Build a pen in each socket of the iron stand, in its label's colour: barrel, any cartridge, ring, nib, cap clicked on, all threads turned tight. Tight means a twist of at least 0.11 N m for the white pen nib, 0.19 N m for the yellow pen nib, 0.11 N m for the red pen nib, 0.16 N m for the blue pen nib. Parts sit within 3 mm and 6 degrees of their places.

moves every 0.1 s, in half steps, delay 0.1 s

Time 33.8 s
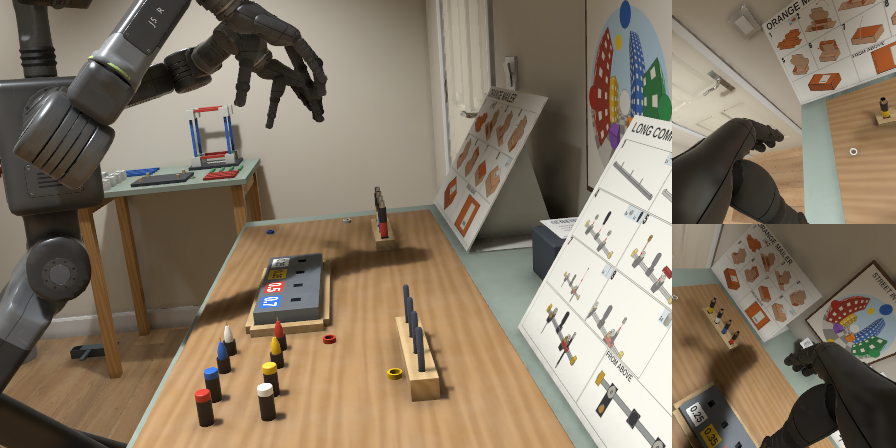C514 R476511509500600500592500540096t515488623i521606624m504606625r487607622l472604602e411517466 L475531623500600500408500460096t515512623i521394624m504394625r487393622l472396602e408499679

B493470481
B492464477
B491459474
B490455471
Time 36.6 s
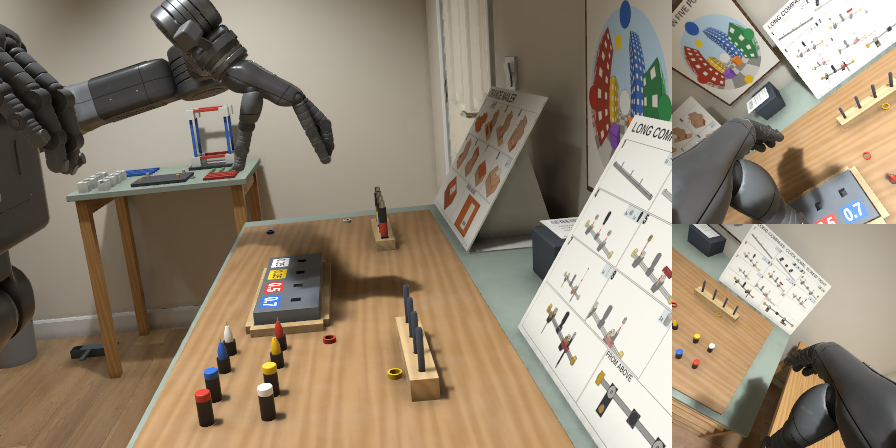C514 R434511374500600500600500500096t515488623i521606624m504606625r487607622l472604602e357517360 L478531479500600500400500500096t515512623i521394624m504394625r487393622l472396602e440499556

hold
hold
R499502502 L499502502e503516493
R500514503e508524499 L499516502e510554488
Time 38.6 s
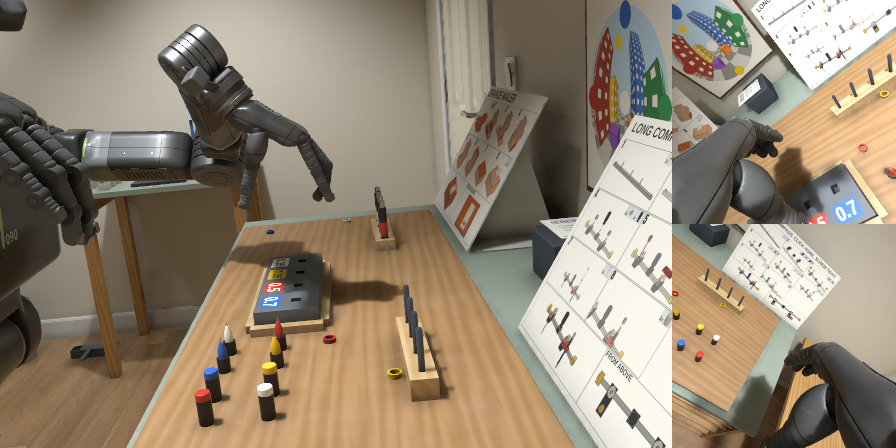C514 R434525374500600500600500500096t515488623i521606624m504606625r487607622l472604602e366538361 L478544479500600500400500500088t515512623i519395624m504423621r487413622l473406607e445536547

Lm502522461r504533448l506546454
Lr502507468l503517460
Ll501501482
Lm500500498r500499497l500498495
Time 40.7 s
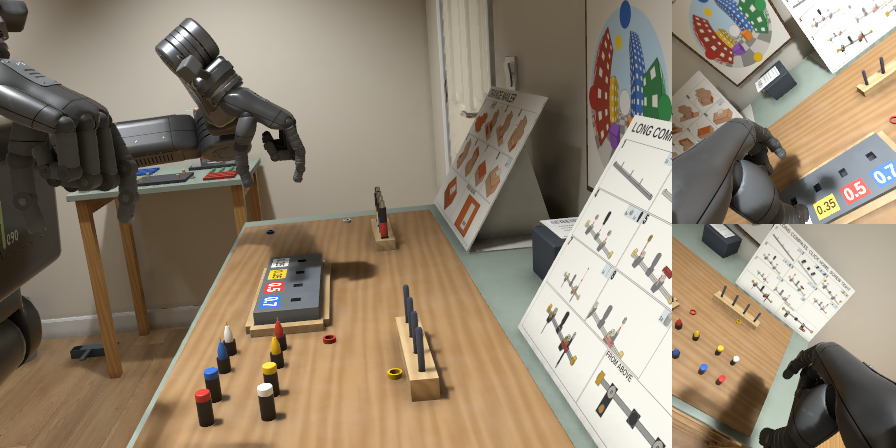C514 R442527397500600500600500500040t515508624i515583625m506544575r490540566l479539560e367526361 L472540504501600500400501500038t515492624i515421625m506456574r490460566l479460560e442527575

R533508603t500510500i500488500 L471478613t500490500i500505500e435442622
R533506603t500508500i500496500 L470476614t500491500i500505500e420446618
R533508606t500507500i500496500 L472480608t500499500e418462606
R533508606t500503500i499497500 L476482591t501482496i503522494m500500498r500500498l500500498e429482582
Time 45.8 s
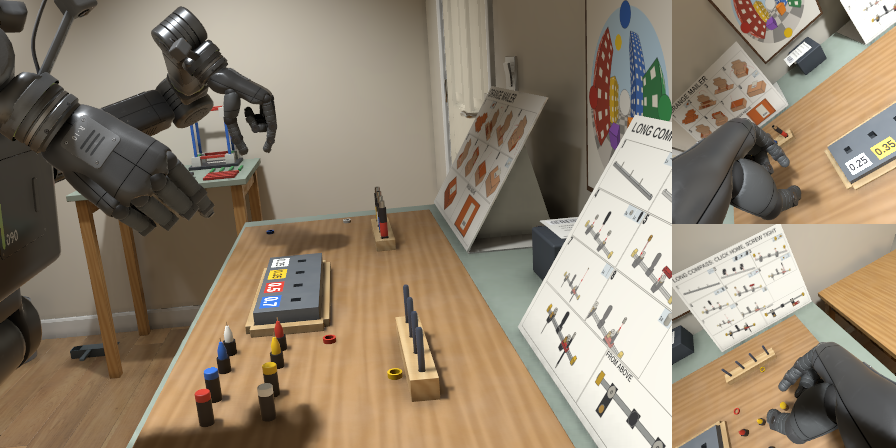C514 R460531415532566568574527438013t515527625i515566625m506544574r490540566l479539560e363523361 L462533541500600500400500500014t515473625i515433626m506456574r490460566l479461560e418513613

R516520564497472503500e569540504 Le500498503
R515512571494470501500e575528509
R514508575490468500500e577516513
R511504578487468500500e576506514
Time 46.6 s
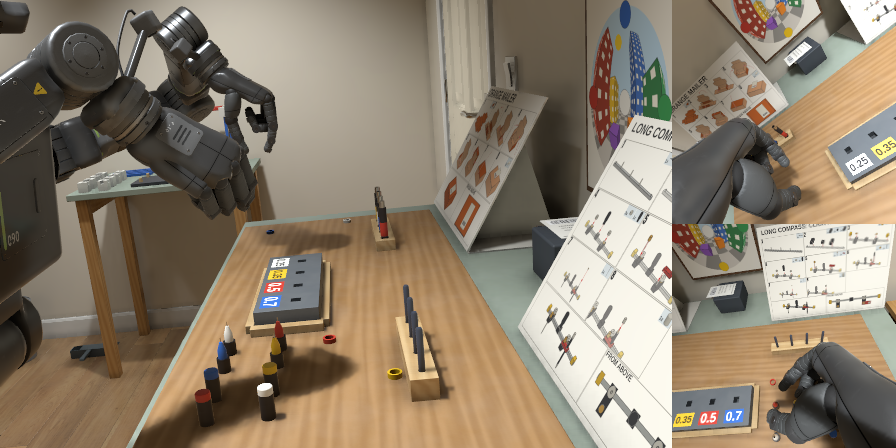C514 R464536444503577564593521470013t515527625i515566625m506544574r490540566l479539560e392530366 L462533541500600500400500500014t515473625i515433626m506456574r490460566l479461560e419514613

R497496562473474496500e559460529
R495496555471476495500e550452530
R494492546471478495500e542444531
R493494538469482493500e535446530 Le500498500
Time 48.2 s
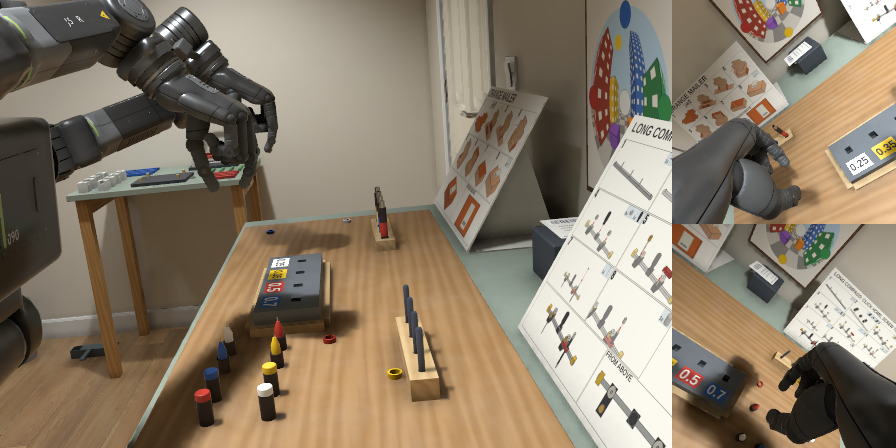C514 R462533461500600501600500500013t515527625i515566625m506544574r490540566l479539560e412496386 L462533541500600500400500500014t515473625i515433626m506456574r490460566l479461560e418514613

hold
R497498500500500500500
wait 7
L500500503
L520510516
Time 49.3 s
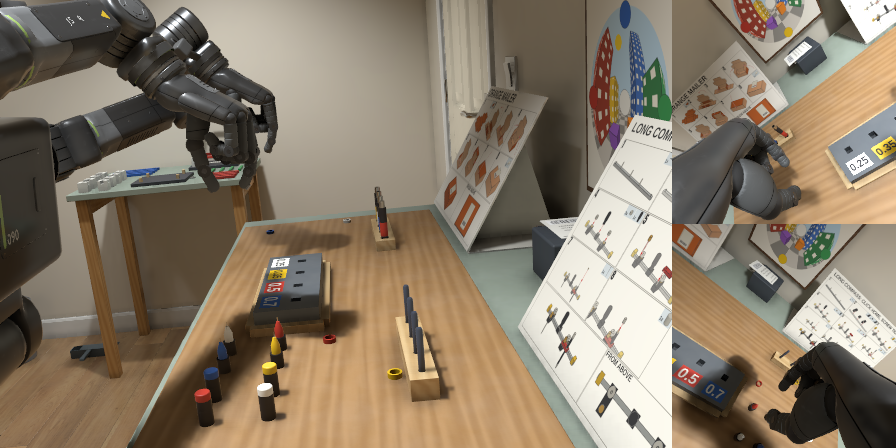C514 R462533461500600500600500500013t515527625i515566625m506544574r490540566l479539560e412496386 L462533541500600500400500500014t515473625i515433626m506456574r490460566l479461560e418514613

L546522532
L566534548
L577538554
L580540557
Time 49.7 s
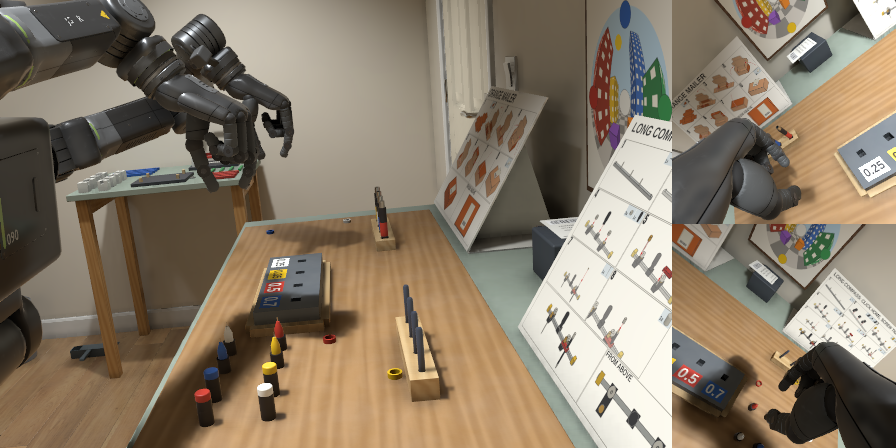C514 R462533461500600500600500500013t515527625i515566625m506544574r490540566l479539560e412496386 L470537547500600500400500500014t515473625i515433626m506456574r490460566l479461560e417518615

L580540557e490524512
L580540557e494520508
L579540555e502522501
L580540557e504520498
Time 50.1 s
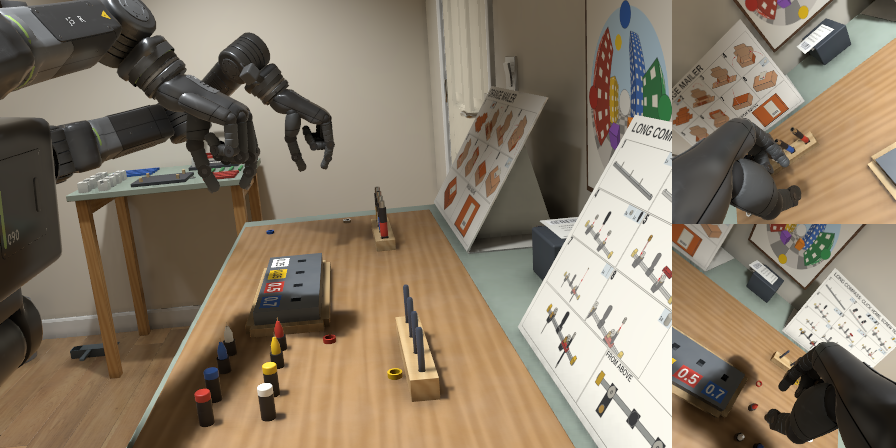C514 R462533461500600500600500500013t515527625i515566625m506544574r490540566l479539560e412496386 L487546559499600500400499500013t515473625i515433626m506456574r490460566l479461560e415523617

R498498499 L581540555
L581538555500500497500
L577538551
L566532545
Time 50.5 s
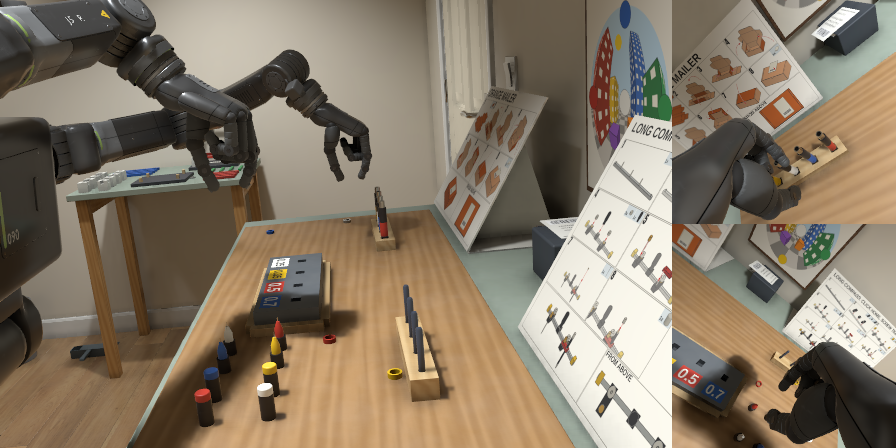C514 R462533461500600500600500500013t515527625i515566625m506544574r490540566l479539560e412496386 L504555571499600500400499500013t515473625i515433626m506456574r490460566l479461560e417527616

L551524533
L527512517
hold
hold
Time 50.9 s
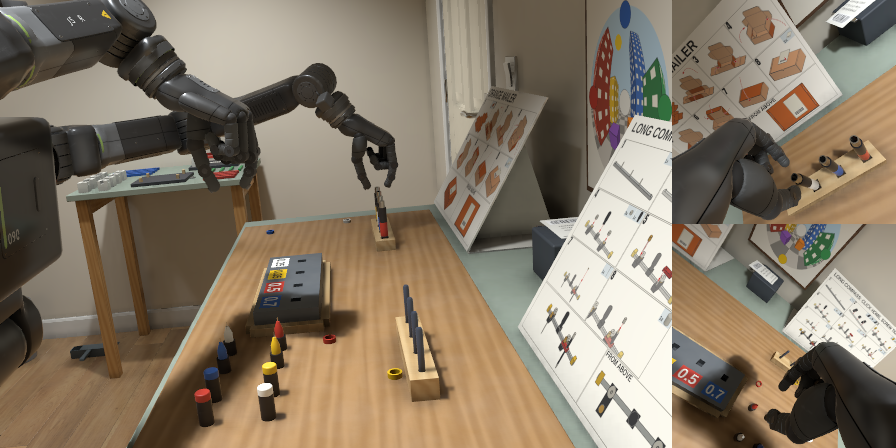C514 R462533461500600500600500500013t515527625i515566625m506544574r490540566l479539560e412496386 L515561578500600500400500500013t515473625i515433626m506456574r490460566l479461560e421529612

hold
hold
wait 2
L498496496
hold
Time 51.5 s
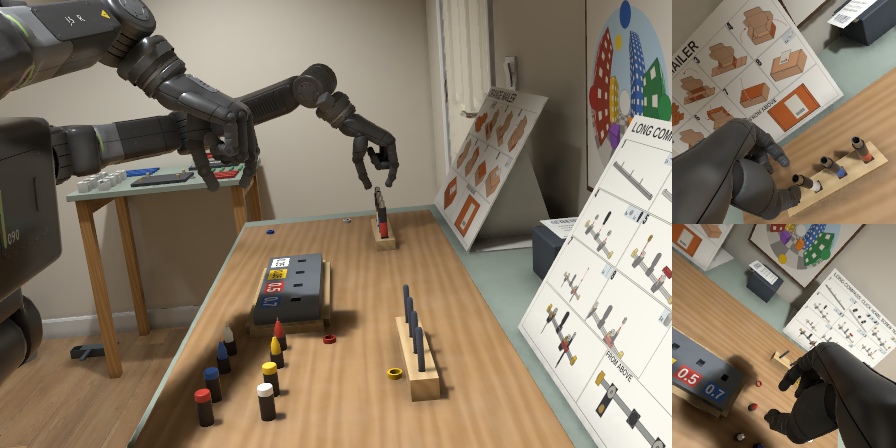C514 R462533461500600500600500500013t515527625i515566625m506544574r490540566l479539560e412496386 L515561578500600500400500500013t515473625i515433626m506456574r490460566l479461560e421530612

hold
hold
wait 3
L497518500
L497538500
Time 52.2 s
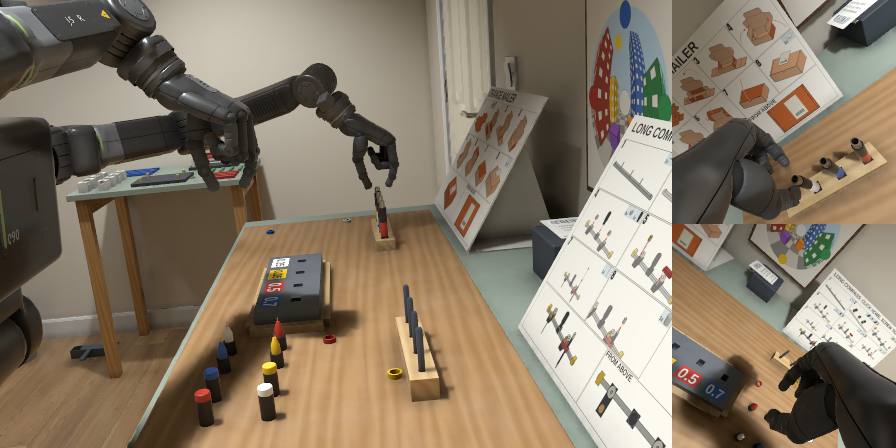C514 R462533461500600500600500500013t515527625i515566625m506544574r490540566l479539560e412496386 L515561578500600500400500500013t515473625i515433626m506456574r490460566l479461560e421529612

L497546500
L497534500
L496520499
hold
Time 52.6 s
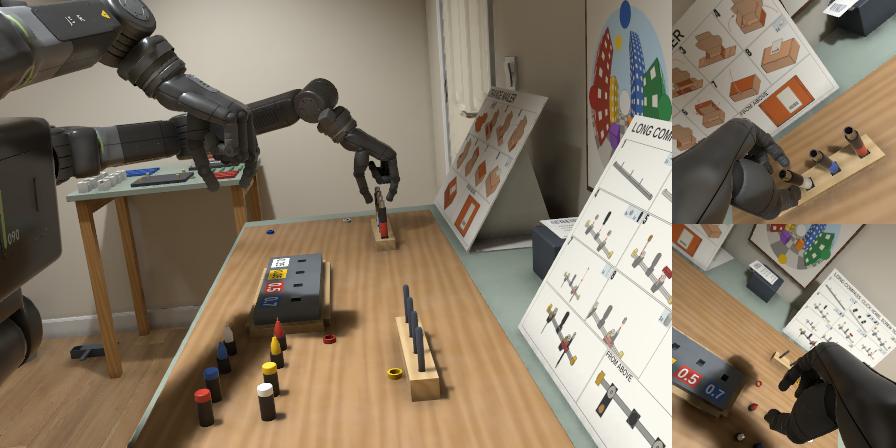C514 R462533461500600500600500500013t515527625i515566625m506544574r490540566l479539560e412496386 L515569578500600500400500500013t515473625i515433626m506456574r490460566l479461560e420533613

hold
hold
Lt500493500i500506500
hold
Lt500493500i500506500
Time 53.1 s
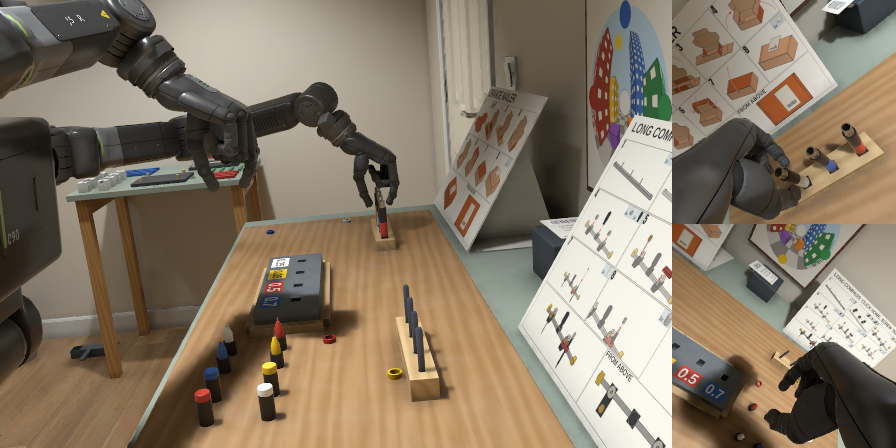C514 R462533461500600500600500500013t515527625i515566625m506544574r490540566l479539560e412496386 L514570578500600500400500500012t515472625i515434626m506456574r490460566l479461560e420533613

Lt500494500i500506500
Lt500494500i501506500
Lt501495498i501505498l500500499
Lt501491496i501509496m500500497r500499498l500499498
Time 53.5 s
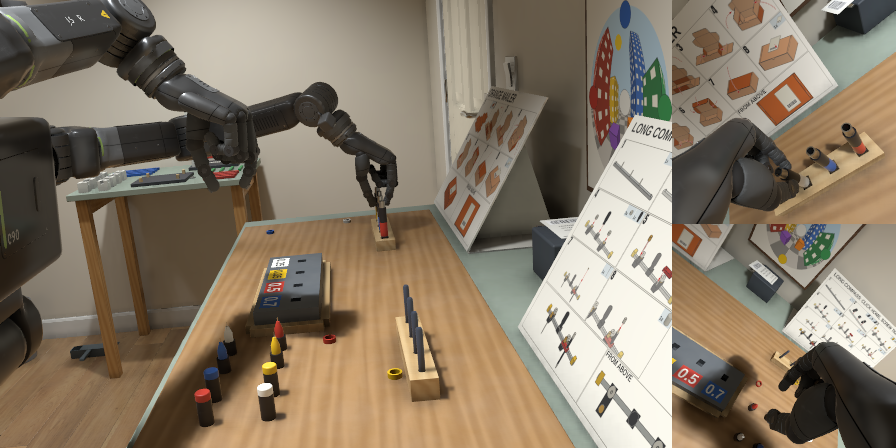C514 R462533461500600500600500500013t515527625i515566625m506544574r490540566l479539560e412496386 L514569578500600500400500500003t515466626i515440627m506457574r490460566l479461560e420533613

Lt501487495i502512495r500500497l501500497
L498480499t501488496i502511496m500500497r500500497l501499497
L498448499m500500497r500500497e505474497
L492418491m500500497r500500497l501500497e508462493
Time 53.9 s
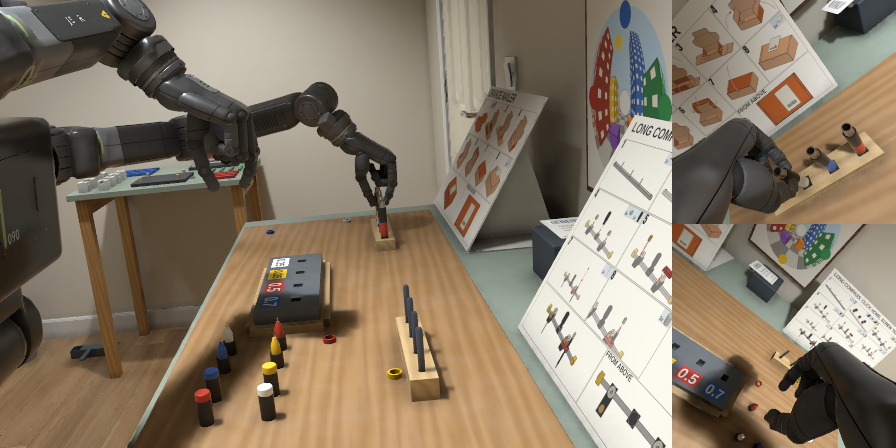C514 R462533461500600500600500500013t515527625i515566625m506544574r490540566l479539560e412496386 L514569578500600500400500500001t515465624i516441625m506456572r490460564l479461557e420533613

L483404476m500500497r500500497l500500498e506458492
L468418454
L452450428m500500497r500500497l500500498
L442482412
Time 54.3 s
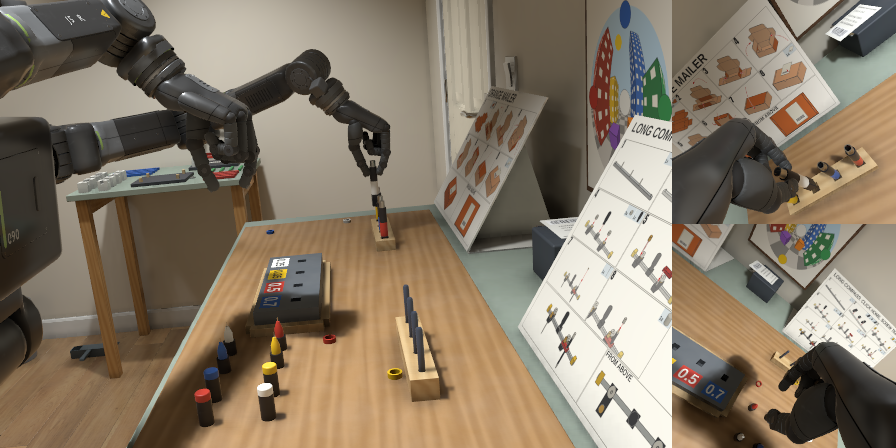C514 R462533461500600500600500500013t515527625i515566625m506544574r490540566l479539560e412496386 L511552574500600500400500500001t515465624i516441625m506456568r490460560l479460554e421525612

L437504406m500500497r500499497l500499498
L436514407
L437518409m500500497l500499499e514500486
L436518407m500499498r499499499l500499499e518498481
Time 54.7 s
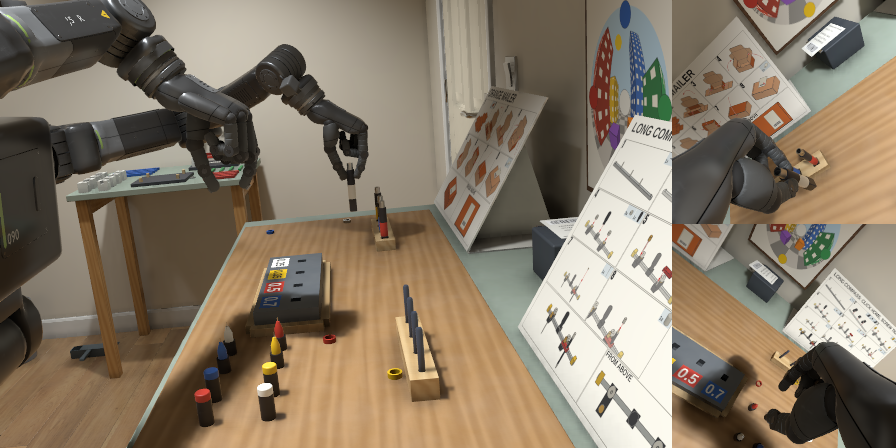C514 R462533461500600500600500500013t515527625i515566625m506544574r490540566l479539560e412496386 L500552555501600500400501500001t515465624i516441625m506456565r490459557l479460552e422525611

L436518407e524500473
Re497494500 L436518407e529500464
L437520409r500498499
L444520419
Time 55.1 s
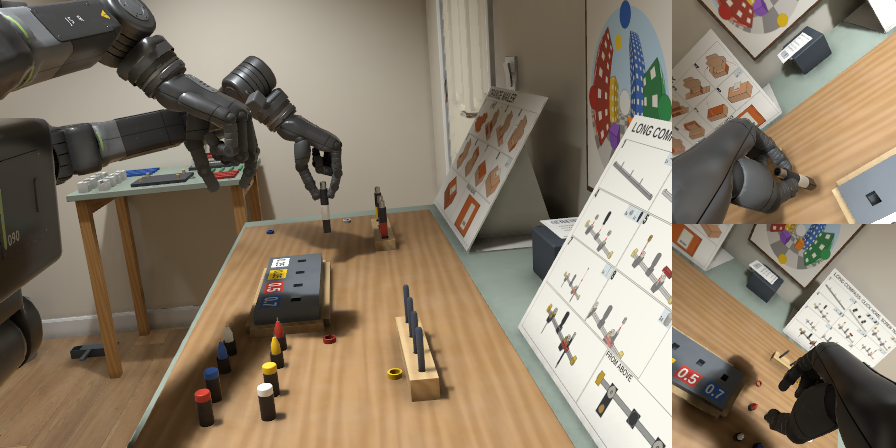C514 R462533461500600500600500500013t515527625i515566625m506544574r490540566l479539560e412496386 L487556536501600500400501500002t515465624i516441625m506455563r490459556l478459551e427525606

L456522439
L472516462
L487508484
L495500496
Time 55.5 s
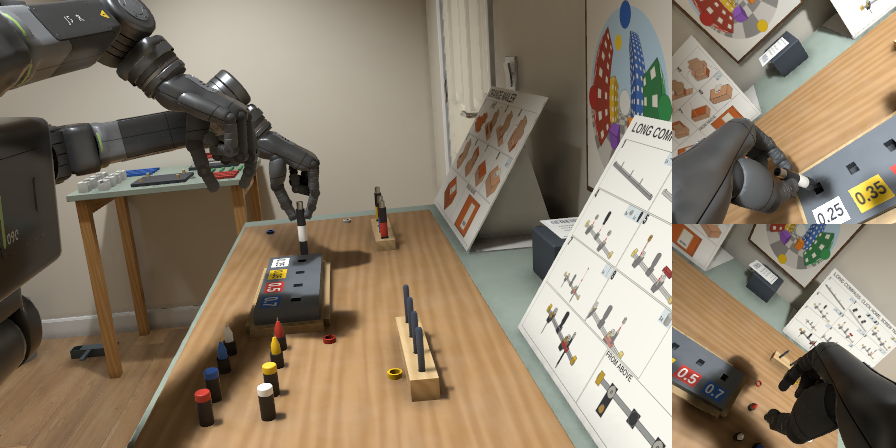C514 R462533461500600500600500500013t515527625i515566625m506544574r490540566l479539560e412495386 L478560523500600500400500500002t515465624i516441625m506455563r490457556l478459551e432526598

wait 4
L499498502
hold
hold
L499498502
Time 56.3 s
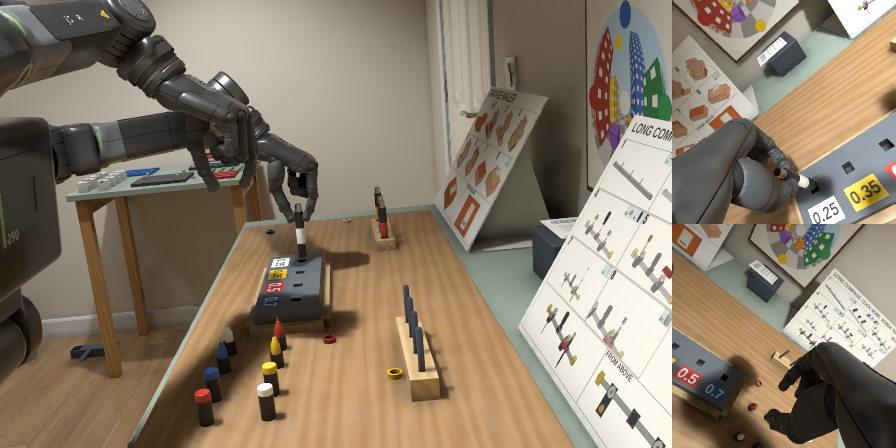C514 R462533461500600500600500500013t515527625i515566625m506544574r490540566l479539560e412495386 L478561522500600500400500500002t515465624i516441625m506455563r490457556l478459551e432527598

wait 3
L496498502501504498500
L493500502501512498500
L490504502500514497500
L493504502500508497500
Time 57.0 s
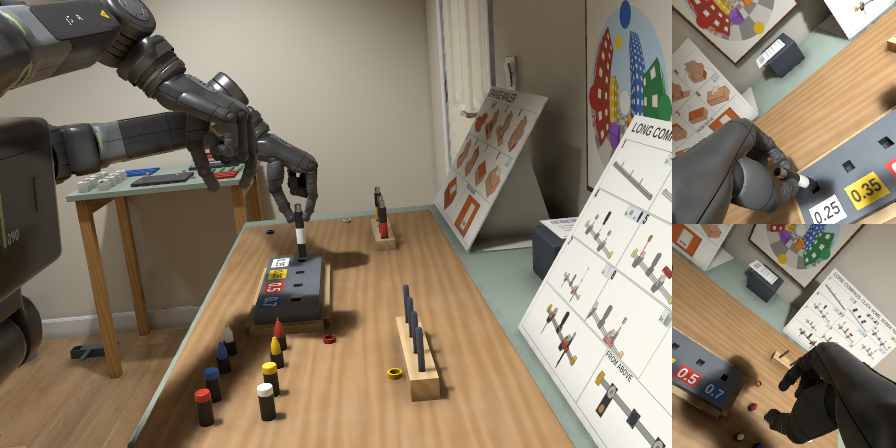C514 R462533461500600500600500500013t515527625i515566625m506544574r490540566l479539560e412495386 L478561523501600501400501504002t515465624i516441625m506455563r490457556l478459551e432527599

L496504502
L497504500
L500506500
L500506500
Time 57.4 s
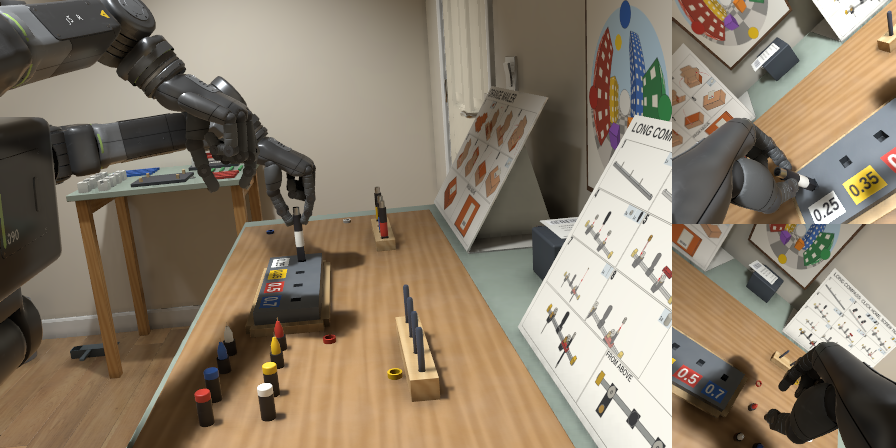C514 R462533461500600500600500500013t515527625i515566625m506544574r490540566l479539560e412495386 L477562523502600500400502507002t515465624i516441625m506455563r490457556l478459551e431528600

L499506502
L497508500
L497510500
L497510500
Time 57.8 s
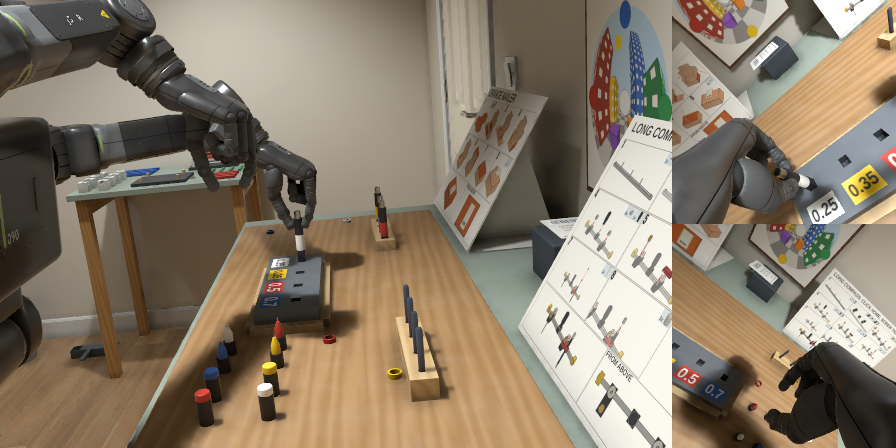C514 R462533461500600500600500500013t515527625i515566625m506544574r490540566l479539560e412495386 L477564523502600500400502507002t515465624i516441625m506455563r490457556l478459551e431529600

L497510500
L499510502
L499510502
L497508500
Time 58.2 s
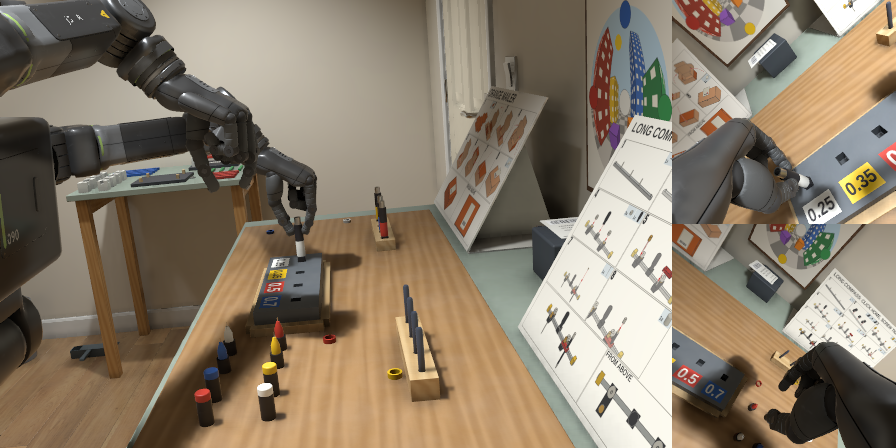C514 R462533461500600500600500500013t515527625i515566625m506544574r490540566l479539560e412495386 L477566523502600500400502507002t515465624i516441625m506455563r490457556l478459551e431530600

L497506500
hold
hold
Rt500502500 Lt502489497i501510497
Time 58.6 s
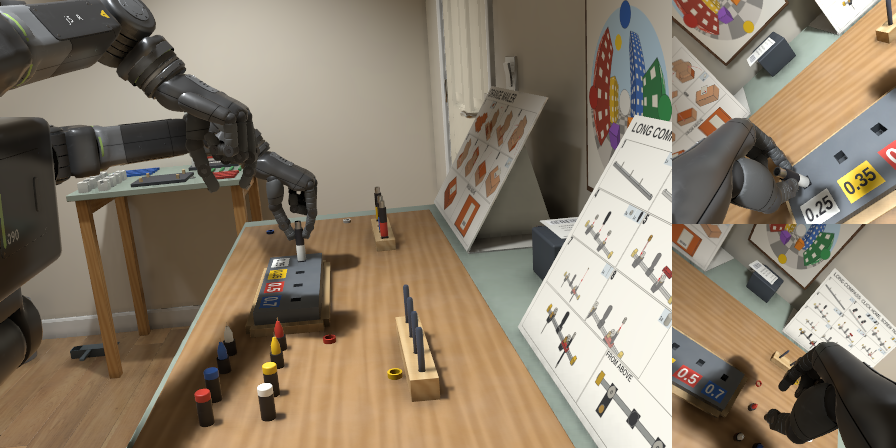C514 R462533461500600500600500500013t515527625i515566625m506544574r490540566l479539560e412495386 L477568523502600500400502507002t515465624i516441625m506455563r490457556l478459551e431531601

Rt500505499i500496499 Lt501495499i501505499
Rt501516496i502485496m500500498r500501498l500500498 Lt499500500i501500500
Rt500505499i500496499m500500499r500501500l500500499 Lt499501500i500499500
Rt501513496i502489497m500500498r500500498l500500498 Lt500502500i500499500
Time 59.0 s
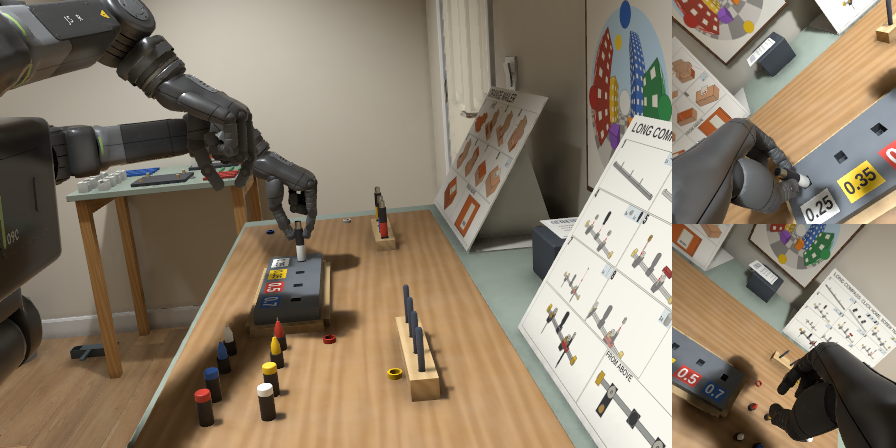C514 R462533461500600500600500500000t516537623i516557623m506544573r490540565l479539559e412495386 L477568523502600500400502507004t515466625i516440626m506455563r490457556l478459551e431531601

Rt499492502i499507502m500500501r500500501l500500501 Lt500502500i499498500
Lt500503500i499497500
Lt500506500i499494500m500499503r500501502l500501503
Ri499503501 Lm500502507r500502506
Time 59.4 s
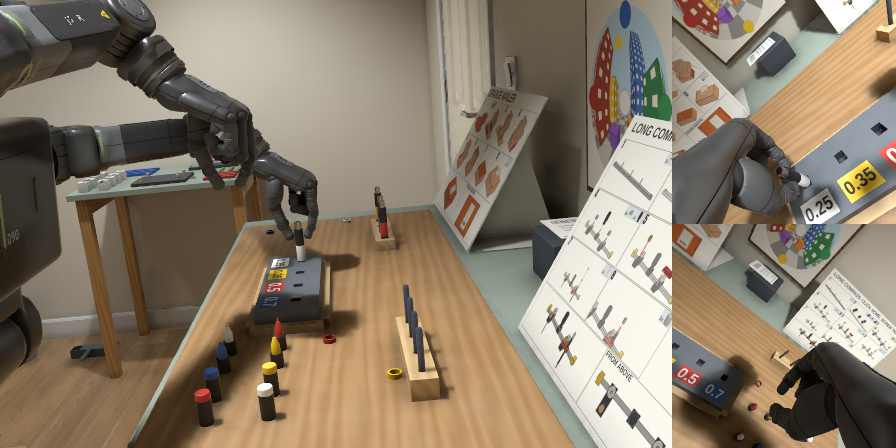C514 R462533461500600500600500500006t515532624i516562625m506544574r490540566l478539559e412495386 L477568523502600500400502507008t515469625i515437626m506455563r490457556l478459551e431531601

Lm500501504r500501504l501503504
Lm500501506r500503504l501501504
Lm500500505r500502504
Lm500500505l500499503
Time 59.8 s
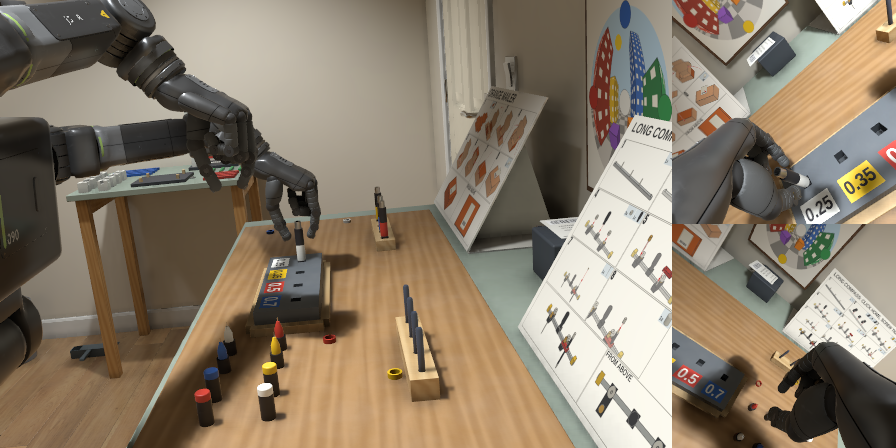C514 R462533461500600500600500500009t515530624i515564625m506544574r490541566l478539559e412495386 L477568523502600500400502507014t515473625i515433626m507456570r490460562l479461556e431531601

R515508497 L502500520l500500502e489494517
R543524488 L510504549r500500502
R569542484 L519508579500498500500l500500501
R586550482 L522512597r500499501
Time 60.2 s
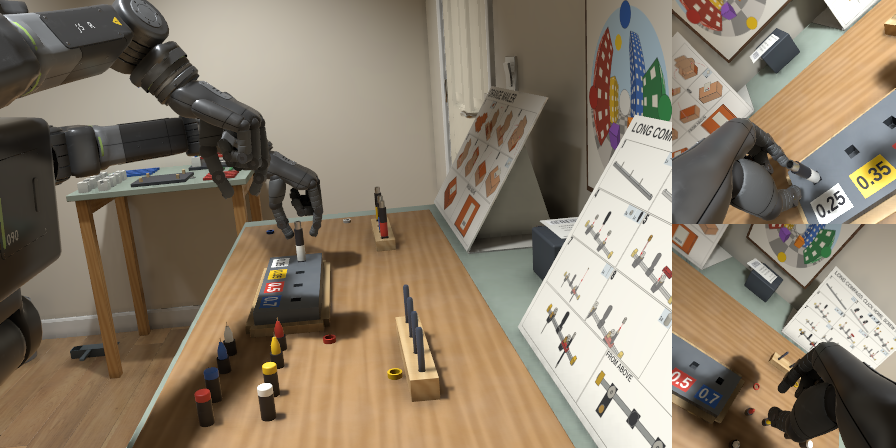C514 R468537459500600500600500500009t515530624i515564625m506544574r490541566l478539559e413497386 L479569529502600501400502507014t515473625i515433626m507456574r490461565l478461559e428531604

R593556480e527530508 L525512607499496502500r500499501
R594554478e528530513 L523512608
R594554475e529528515 L522512607500498500500
R594556475 L521512604500498500500
